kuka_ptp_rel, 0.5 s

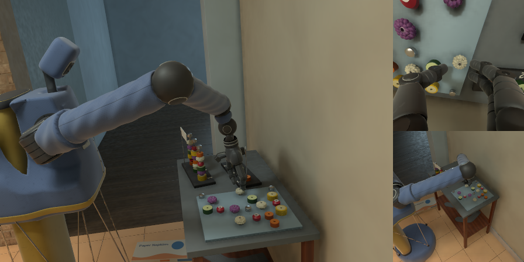R joints 115 27 -122 106 -62 8 68, 789 -109 73, 14 1 -99, -16 99 -1, 47, tips 0 -36 177, 15 34 179, -15 34 178. Torso joints 613. Base. Camera 556 -1370 736, 5 95 -31, 99 -8 -9

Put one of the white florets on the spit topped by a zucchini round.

PTP_REL {A1 -2.16, A2 -0.58, A3 -1.38, A4 -0.44, A5 1.92, A6 -2.20, A7 0.05}
GRIP(16.2)
SET_thumb({thumb_x 0.0, thumb_y 16.7, thumb_z 0.1})
SET_index({index_x 0.0, index_y -16.4, index_z -0.8})
SET_middle({middle_x 0.0, middle_y -15.9, middle_z 0.2})
